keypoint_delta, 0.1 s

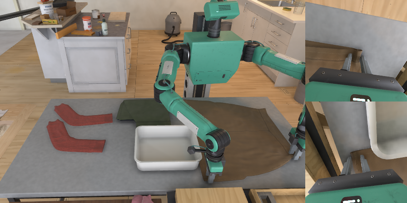R 246 801 640, 1 100 0, -2 0 100, 27. L 667 801 770, 0 100 1, 2 1 -100, 28. Base. Camera 815, 0 55 83, 100 -1 0

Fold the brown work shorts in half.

R499504501500500505500500496 L500503503500500503501501493 B500500500
